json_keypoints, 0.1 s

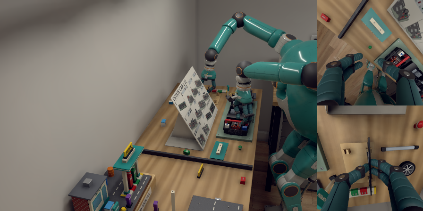R 506 -253 860, 9 -3 -100, 97 -24 10, 0, tips 0 -8 144, 12 7 146, -12 6 146. L 391 283 972, 0 0 -100, 42 -91 0, 34, tips 0 26 145, 12 -25 146, -12 -25 147. Base. Camera 640 1535 1688, 8 -89 -46, -100 -6 -6
{"right": {"points": [495.0, -249.6, 979.7, 496.6, -250.2, 859.2, 515.9, -255.0, 861.2], "thumb": [0.0, -8.1, 144.3], "index": [11.5, 6.8, 146.1], "middle": [-11.5, 6.4, 146.1]}, "left": {"points": [390.7, 283.1, 1091.6, 401.8, 258.3, 971.6, 379.3, 307.5, 971.6], "thumb": [0.0, 26.2, 145.5], "index": [11.5, -24.7, 146.2], "middle": [-11.5, -25.3, 146.8]}, "base": [0.0, 0.0, 0.000]}

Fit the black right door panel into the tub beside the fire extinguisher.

{"right": {"points": [495.1, -249.5, 986.7, 496.5, -250.1, 866.2, 516.0, -255.0, 868.2], "thumb": [0.0, 15.3, 130.7], "index": [11.5, -11.6, 136.7], "middle": [-11.5, -13.5, 136.4]}, "left": {"points": [390.6, 283.2, 1091.6, 401.8, 258.2, 971.6, 379.2, 307.7, 971.6], "thumb": [0.0, 26.5, 145.6], "index": [11.5, -24.3, 145.9], "middle": [-11.5, -25.2, 146.9]}, "base": [0.1, 0.0, 0.000]}
